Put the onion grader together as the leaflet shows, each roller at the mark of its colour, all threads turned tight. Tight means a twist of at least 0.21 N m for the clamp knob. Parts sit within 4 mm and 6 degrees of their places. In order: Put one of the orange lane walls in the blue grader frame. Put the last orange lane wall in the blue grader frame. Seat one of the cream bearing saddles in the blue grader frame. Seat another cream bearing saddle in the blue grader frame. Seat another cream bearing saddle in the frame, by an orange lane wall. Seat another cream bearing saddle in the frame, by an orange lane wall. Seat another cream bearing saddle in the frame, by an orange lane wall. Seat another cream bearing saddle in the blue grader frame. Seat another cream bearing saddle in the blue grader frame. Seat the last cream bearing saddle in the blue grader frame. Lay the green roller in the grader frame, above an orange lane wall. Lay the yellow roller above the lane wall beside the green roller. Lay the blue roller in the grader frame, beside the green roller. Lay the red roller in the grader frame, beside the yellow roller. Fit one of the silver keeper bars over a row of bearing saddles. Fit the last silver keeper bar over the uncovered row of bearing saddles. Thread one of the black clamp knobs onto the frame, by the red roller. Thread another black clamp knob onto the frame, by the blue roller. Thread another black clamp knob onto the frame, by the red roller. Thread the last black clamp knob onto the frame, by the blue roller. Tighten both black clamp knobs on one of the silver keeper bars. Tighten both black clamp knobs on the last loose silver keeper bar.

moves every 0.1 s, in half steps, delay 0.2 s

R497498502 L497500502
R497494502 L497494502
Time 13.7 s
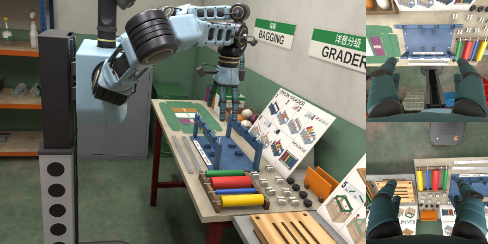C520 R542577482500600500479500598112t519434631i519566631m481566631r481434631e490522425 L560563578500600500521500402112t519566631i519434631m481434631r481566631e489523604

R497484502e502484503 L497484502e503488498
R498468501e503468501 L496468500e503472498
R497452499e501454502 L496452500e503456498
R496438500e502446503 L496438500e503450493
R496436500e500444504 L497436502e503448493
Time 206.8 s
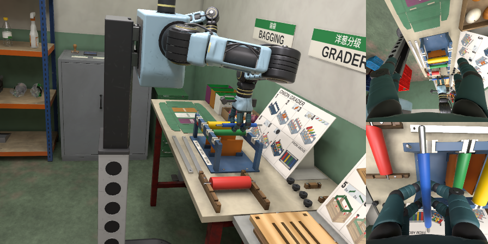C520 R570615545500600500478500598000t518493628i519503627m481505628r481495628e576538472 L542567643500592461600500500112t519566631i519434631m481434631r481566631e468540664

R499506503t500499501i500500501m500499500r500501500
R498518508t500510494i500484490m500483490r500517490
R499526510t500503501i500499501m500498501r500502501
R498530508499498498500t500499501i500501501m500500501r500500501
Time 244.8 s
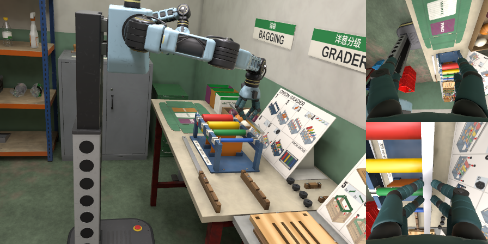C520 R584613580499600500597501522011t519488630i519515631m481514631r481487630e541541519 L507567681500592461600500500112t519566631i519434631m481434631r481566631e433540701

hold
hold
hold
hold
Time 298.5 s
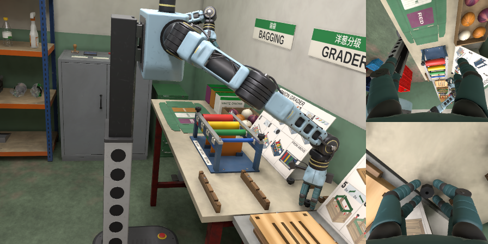C520 R627653486500600499552501585022t519481631i519519631m481519631r481480631e562558475 L541567669500592461600500500112t519566631i519434631m481434631r481566631e467540690

hold
Rt500505500i500494500m500495500r500505500
hold
Rm500495500r500506500
Rt500505500i500494500m500495500r500506500
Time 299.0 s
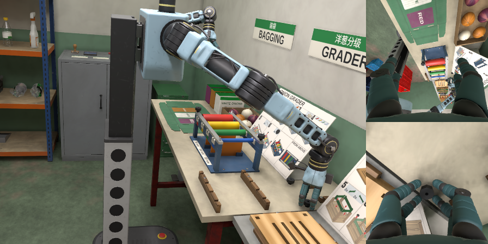C520 R627653486500600499552500585015t519484631i519516631m481516631r481483631e562558475 L541567669500592461600500500112t519566631i519434631m481434631r481566631e467540690

Rt500505500i500494500m500495500r500506500
Rt500505500i500494500m500495500r500506500
Rt500505500i500494500m500495500r500506500
Rt500505500i500494500m500495500r500506500
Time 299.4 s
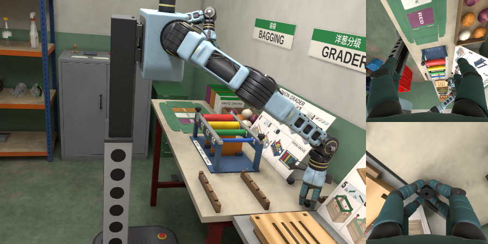C520 R627653486500600499552500585004t519490631i519510631m481511631r481490631e562558475 L541567669500592461600500500112t519566631i519434631m481434631r481566631e467540690

Rt500505500m500494500
Rt500503498i500493497m500494497r500507497
Rt500509496i500485493m500486494r500515493
Rt500513493i500478488m500479489r500522488
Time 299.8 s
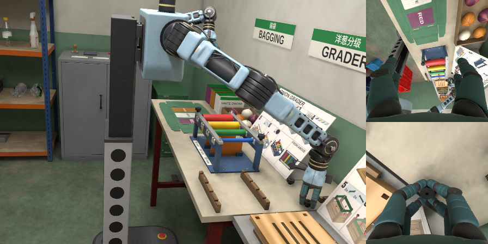C520 R627653486500600499552500585000t519493631i519507632m481507632r481493632e562558475 L541567669500592461600500500112t519566631i519434631m481434631r481566631e467540690

R497482499t499514494i500478488
R497454502t499511495i500482490
R493420514e496450460
R484392531e489436450
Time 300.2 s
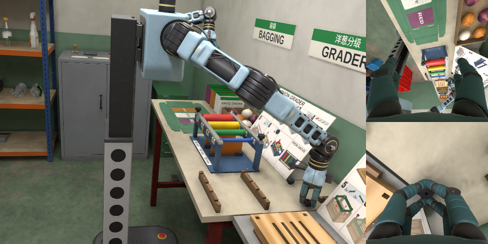C520 R627650486500600499552500585000t520496630i519503631m481503630r481497630e562556474 L541567669500592461600500500112t519566631i519434631m481434631r481566631e467540690

R473378558e489432453
R463378583
R455388605i500481489
R449400618
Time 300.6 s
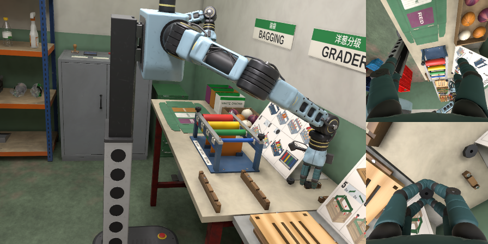C520 R623630496501600499552500585000t520497630i519504631m481503630r481497630e560546465 L541567669500592461600500500112t519566631i519434631m481434631r481566631e467540690

R446412627
R443422634
R442430639e532478539
R441440645
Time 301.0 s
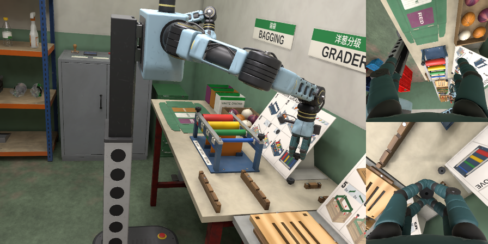C520 R616617514501600499552500585000t520497630i519504631m481503630r481497630e561541465 L541567669500592461600500500112t519566631i519434631m481434631r481566631e467540690

R439446646
R439452646
R437458647503500501500
R437464647
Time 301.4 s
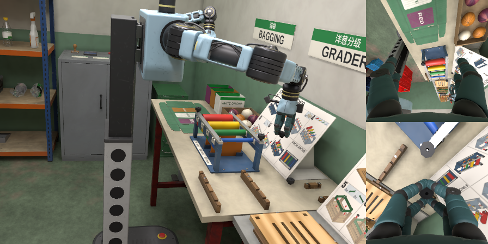C520 R607608539501600499552501585000t520497630i519504631m481503630r481497630e567538475 L541567669500592461600500500112t519566631i519434631m481434631r481566631e468540690

R438470649e537492607
R437474650
R437480650
R437484650
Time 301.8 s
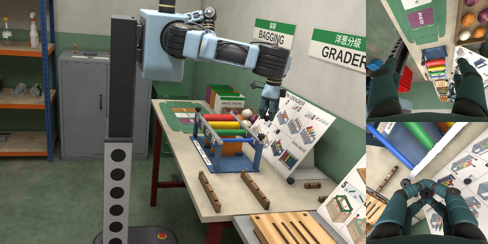C520 R597602563501600499552500585000t520497630i519504631m481503630r481497630e574537491 L541567669500592461600500500112t519566631i519434631m481434631r481566631e467540690

R437490650
R437496650e492504643
R438506649e478508644
R437516647e464510649
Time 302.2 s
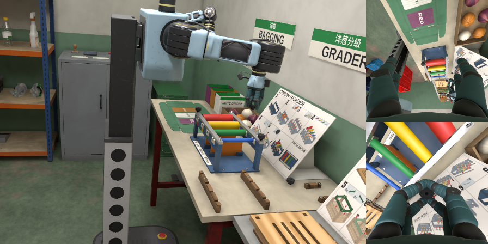C520 R587601589500600499552501585000t520497630i519504631m481503630r481497630e575538514 L541567669500592461600500500112t519566631i519434631m481434631r481566631e467540690

R441528638
R449542620
R461550591
R476552556
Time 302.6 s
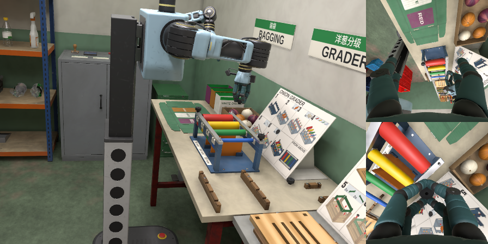C520 R578605613500600499552501585000t520497630i519504631m481503630r481497630e569541537 L541567669500592461600500500112t519566631i519434631m481434631r481566631e467540690

R488544526
R495530508
R498516501
hold
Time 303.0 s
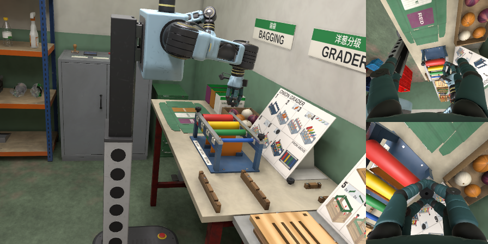C520 R575612620500600499552500585000t520497630i519504631m481503630r481497630e563545545 L541567669500592461600500500112t519566631i519434631m481434631r481566631e467540690

hold
hold
hold
hold
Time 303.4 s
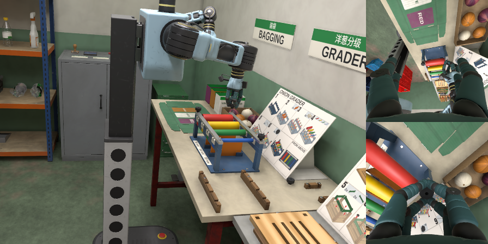C520 R575613621500600500552500585000t520497630i519504631m481503630r481497630e563545545 L541567669500592461600500500112t519566631i519434631m481434631r481566631e467540690

hold
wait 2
R498498494
hold
hold
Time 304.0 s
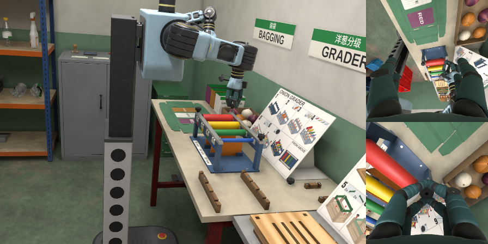C520 R575613621500600500552500585000t520497630i519504631m481503630r481497630e563545545 L541567669500592461600500500112t519566631i519434631m481434631r481566631e467540690

hold
hold
R500508500
R502516499
